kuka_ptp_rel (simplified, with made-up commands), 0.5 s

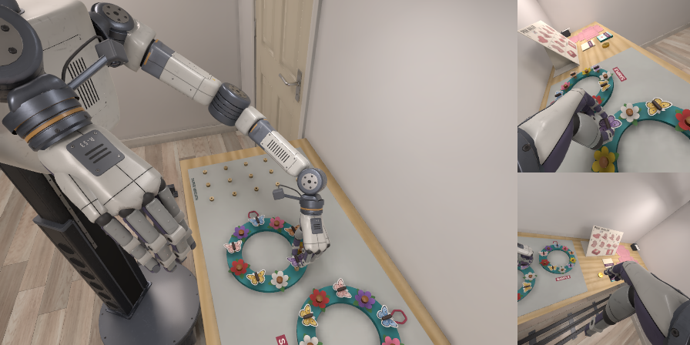R joints 95 58 -67 132 -108 105 -101, 451 -221 505, 0 0 -100, 98 -21 0, 96, tips 15 -12 123, 21 106 124, 4 106 125, -13 107 122, -28 104 102. L joints 54 15 -69 42 98 -49 -44, 625 49 81, -22 -17 -96, -58 81 -1, 12, tips 15 -26 124, 15 -62 125, 7 -44 67, -10 -42 60, -21 -41 55. Torso joints 890. Base. Camera 649 -390 800, -22 70 -68, 95 30 0

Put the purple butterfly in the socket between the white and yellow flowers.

R: PTP_REL {A1 -0.06, A2 0.14, A3 0.00, A4 -0.04, A5 -0.03, A6 -0.12, A7 -0.13}
L: PTP_REL {A1 -2.13, A2 -1.17, A3 2.78, A4 -3.14, A5 1.90, A6 2.07, A7 -5.47}
L: GRIP(0.0)
